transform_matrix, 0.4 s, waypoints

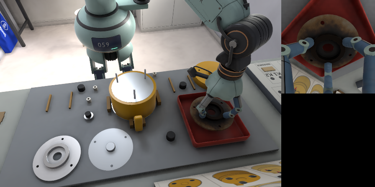R 585 320 66, 1 0 -100, -34 94 0, 64, tips 0 -40 146, 35 20 146, -35 20 146. Base. Camera 881 52 518, -66 9 -74, 16 99 -2
matrix: -0.940 -0.340 0.006 0.585 -0.340 0.940 0.003 0.320 -0.006 0.001 -1.000 0.066; gripper: 0.064; thumb: 0.000 -0.040 0.146; index: 0.035 0.020 0.146; middle: -0.035 0.020 0.146
base: 0.000 0.000 0.000

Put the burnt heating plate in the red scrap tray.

matrix: -0.940 -0.340 0.006 0.584 -0.340 0.940 0.003 0.320 -0.006 0.001 -1.000 0.056; gripper: 0.049; thumb: 0.000 -0.023 0.142; index: 0.015 0.009 0.140; middle: -0.017 0.006 0.140
